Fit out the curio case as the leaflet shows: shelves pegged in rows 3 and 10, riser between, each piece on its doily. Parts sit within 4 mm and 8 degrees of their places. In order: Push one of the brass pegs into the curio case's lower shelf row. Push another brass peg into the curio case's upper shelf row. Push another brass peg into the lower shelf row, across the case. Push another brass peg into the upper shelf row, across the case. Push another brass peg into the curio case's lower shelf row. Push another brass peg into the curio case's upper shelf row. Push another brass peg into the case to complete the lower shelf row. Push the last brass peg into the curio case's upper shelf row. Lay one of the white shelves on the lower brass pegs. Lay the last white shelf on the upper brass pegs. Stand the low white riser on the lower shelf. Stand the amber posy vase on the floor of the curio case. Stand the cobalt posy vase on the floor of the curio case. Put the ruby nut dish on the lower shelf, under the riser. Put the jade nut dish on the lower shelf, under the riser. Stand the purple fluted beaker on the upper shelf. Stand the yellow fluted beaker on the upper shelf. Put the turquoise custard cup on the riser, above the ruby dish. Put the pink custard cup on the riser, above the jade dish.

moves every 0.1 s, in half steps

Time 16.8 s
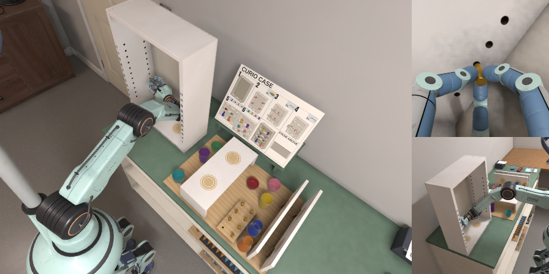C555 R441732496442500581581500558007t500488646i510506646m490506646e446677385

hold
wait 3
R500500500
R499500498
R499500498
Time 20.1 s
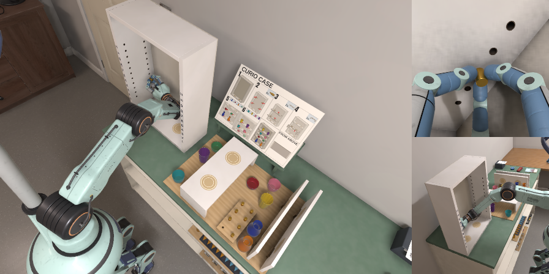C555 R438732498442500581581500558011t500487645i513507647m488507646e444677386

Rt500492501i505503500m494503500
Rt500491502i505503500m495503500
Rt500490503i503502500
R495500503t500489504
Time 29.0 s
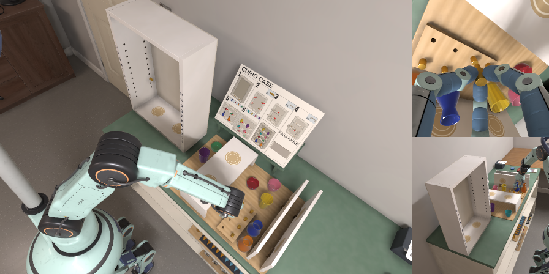C555 R534734331513595529558469575008t500488646i510506646m489506645e454626316

R429456577523500515500
R425460583526500516500
R422462585527500518500
R422462585525500519500
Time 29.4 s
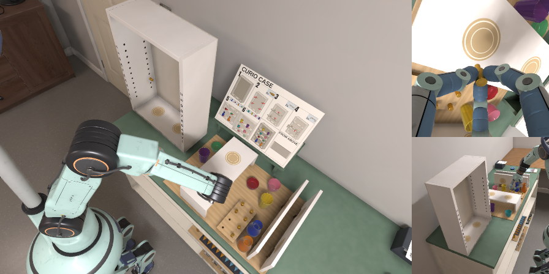C555 R518725348503589545562463569007t500489646i510506646m490506645e444620319

R422462585526500520500
R423462586526498520500
R423462586524498521500
R422462585523498522500
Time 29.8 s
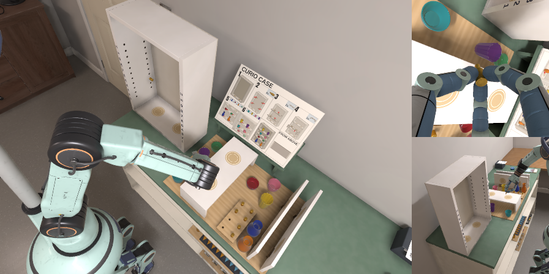C555 R500716367491580560568461562007t500489646i510506646m490506645e435616322

R422462585523498524500
R422462585523498524500
R422464585523496524500
R423462586522496525500
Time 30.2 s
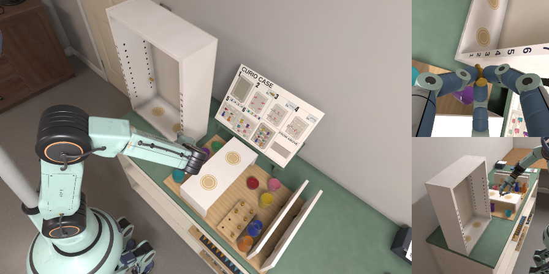C555 R483707386477566571573464557007t500489646i510506646m490506645e429614323

R425464585520496526500
R423462586521496528500
R424464584521496528500
R422464585520496526500
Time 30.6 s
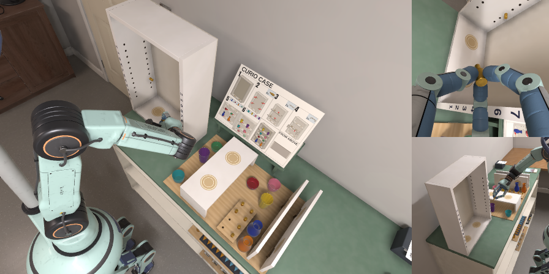C555 R465698405464550579579471554007t500489646i510506646m490506645e426614326

R421462587518496527500
R423462586516496528500
R423464586517494529500
R423464586517494529500
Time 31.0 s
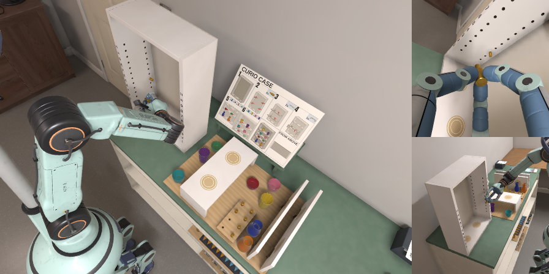C555 R448689424453532582582481554007t500489646i510506646m490506645e425614330

R425464585516494528500
R423464586515494530500
R425466587515494529500
R434466587514496527500
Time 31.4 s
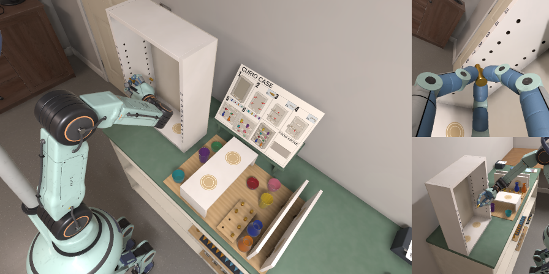C555 R431681442444512582582492557007t500489646i510506646m490506645e425617338

R456474585510496524500
R482482583506496517500
R515490582505498509500
R540496583503500505500
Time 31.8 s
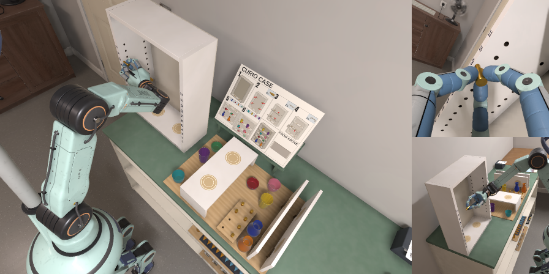C555 R426676460441501581581499559007t500489646i510506646m490506645e428623350

R554502580
R557502581
R553502578
R548502572
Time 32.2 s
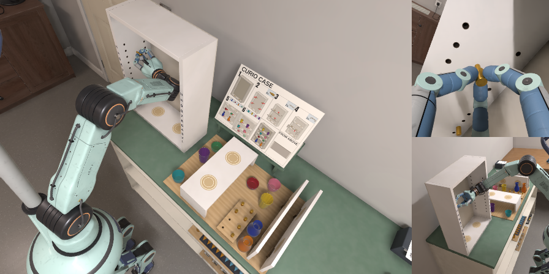C555 R437675478441500580580500559007t500489646i510506646m490506645e435634361

R539502568
R528504560i471481475m528483477
R517504547
R510502533
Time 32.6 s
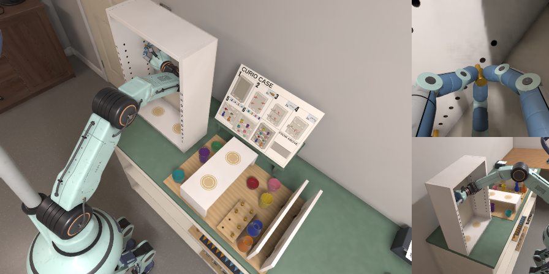C555 R443676489441500581581500559007t500489646i510506646m490506645e440644370

R506500520
R502502508t500519489i477484482m522487484
Rt500517490i479485484m520488486
hold
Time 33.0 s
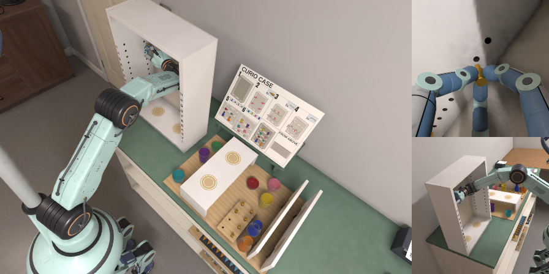C555 R444676493441500581581500559008t500488646i510506646m490506645e440646371

hold
R496498502
R494498505
R492498506
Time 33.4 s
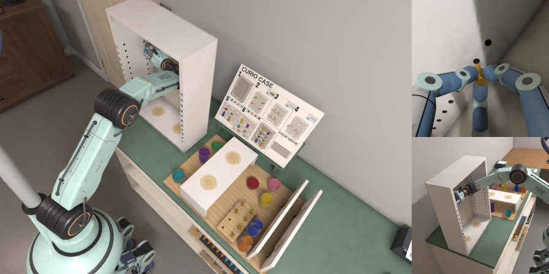C555 R443676493441500581581500559008t500488646i511505646m490506645e440646371

R492496506
R492496506
R494500505
R495502507
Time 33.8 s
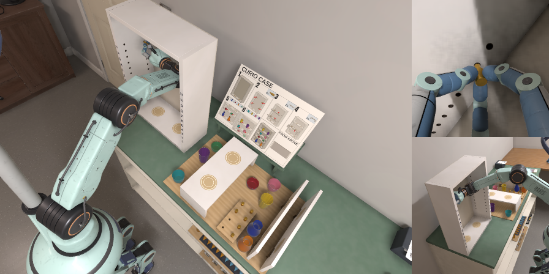C555 R442675495441500581581500559008t500488646i511505646m490506645e439646372

R496504509
R493502508
R492500506
R490500507
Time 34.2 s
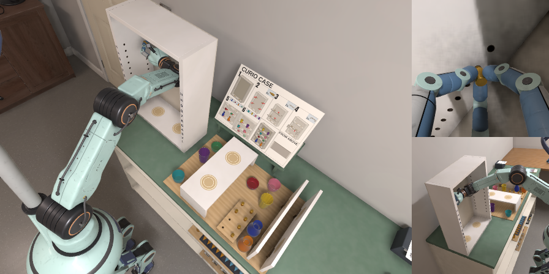C555 R440675497441500581581500559008t500488646i511505646m490506645e438647373

R491500509
R493500508
R492500506
R492500506t500519489i478485484
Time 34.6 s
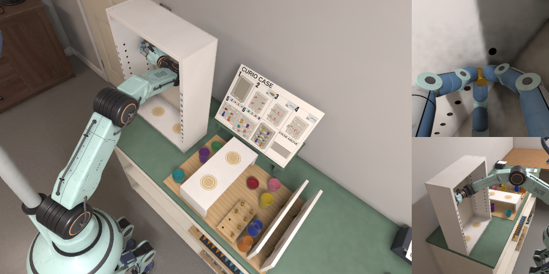C555 R439675498441500581581500559008t500488646i511506646m490506645e438647374

Rt500521487i475484480m523486482
Rt500523485i472482477m526484479
Rt500525484i471481475m528483477
hold
R498500501
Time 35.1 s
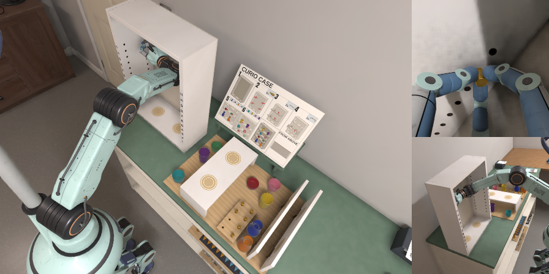C555 R439675498441500581581500559007t500489645i510506646m490506645e438647374

hold
hold
hold
R500500500
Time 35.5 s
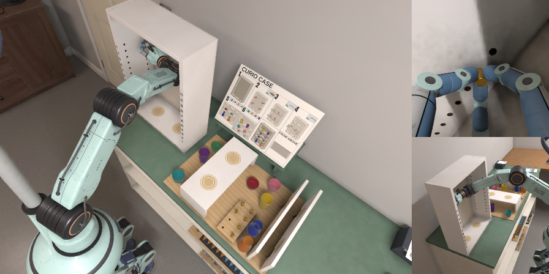C555 R439675498441500581581500559007t500489645i510506646m490506645e438647374

hold
hold
hold
R498500501t500521487i474484480m524485482
R497500504t500509495i488492493m511493494
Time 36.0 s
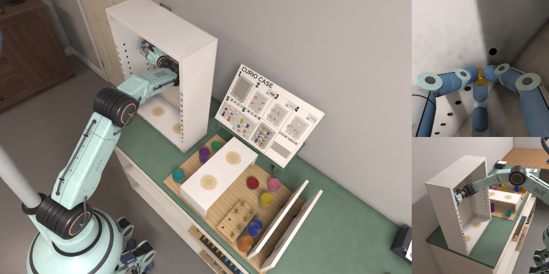C555 R439675498441500581581500559008t500488645i510506646m490506645e438647374

R494500505t500499500i501500500m499500500
Rt500497500i502501500m498501500
R494500505t500496500i504502500m497502500
Rt500493501i505503500m495503500
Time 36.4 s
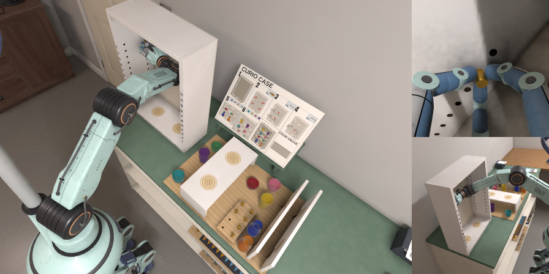C555 R438675498441500581581500559014t500487644i514508646m486508646e438647374

Rt500492502i505503500m495503500
Rt500490503i503502500m497502501
Rt500490503
Rt500490503
Rt500490503
Rt500490504
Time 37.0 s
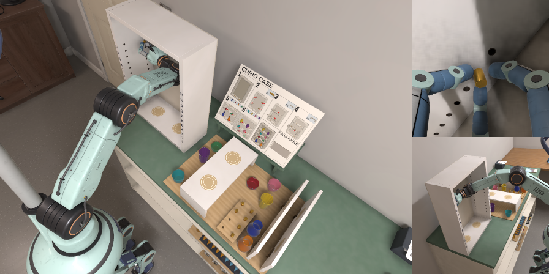C555 R439675498442500581581500558023t500482645i517510646m482510647e438648374

R494500501t500490504
R500500491t500489504
R509500478t500490504
R510500457
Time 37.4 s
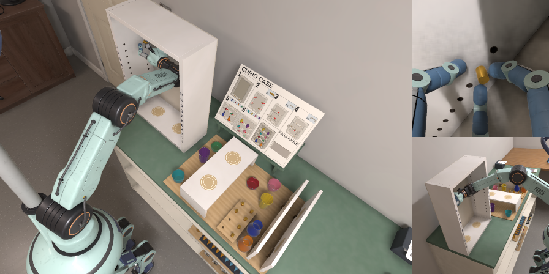C555 R440676495441500581581500559029t500472649i517510646m482510647e438646373

R506500436t500504499
R485500418t500507498
R464500406t500507498
R443500401
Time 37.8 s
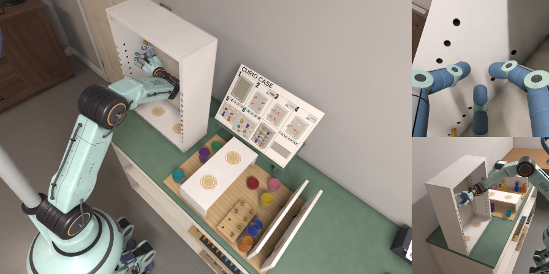C555 R435676476442500582582500558025t500479647i517510646m482510647e435634362

R431500400
R439502403498498496500
R457508403496498493500
R489514403491496487500
